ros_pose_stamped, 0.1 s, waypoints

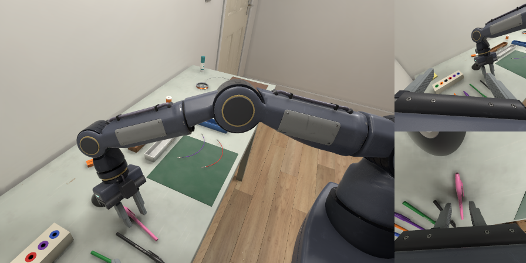R 556 41 25, -42 10 -90, -23 -97 0, 36. L 460 261 244, 82 -49 -28, -56 -79 -24, 110. Camera 297 292 561, 31 -74 -60, -90 -43 7
right_pose: {position: {x: 0.5555, y: 0.0408, z: 0.0247}, orientation: {x: -0.968, y: 0.115, z: 0.220, w: 0.024}}
right_gripper: {position: 0.0361}
left_pose: {position: {x: 0.4604, y: 0.2607, z: 0.2444}, orientation: {x: 0.738, y: -0.310, z: 0.594, w: 0.086}}
left_gripper: {position: 0.1100}

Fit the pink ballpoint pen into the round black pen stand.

right_pose: {position: {x: 0.5536, y: 0.0413, z: 0.0204}, orientation: {x: -0.967, y: 0.126, z: 0.219, w: 0.028}}
left_pose: {position: {x: 0.4604, y: 0.2603, z: 0.2445}, orientation: {x: 0.738, y: -0.310, z: 0.594, w: 0.085}}
